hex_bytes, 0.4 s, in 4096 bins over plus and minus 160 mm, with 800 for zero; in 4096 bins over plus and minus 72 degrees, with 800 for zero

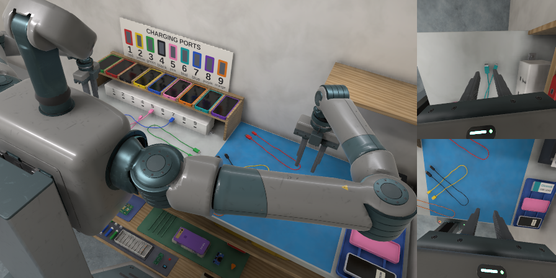R 358 740 695, 0 100 0, 88 0 -48, 40. L -485 932 1238, 0 100 0, 35 0 94, 38. Base. Camera 1839, 4 68 73, 100 -6 0

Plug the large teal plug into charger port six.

800800800800800800B038BF80D86580180182AD57800800800
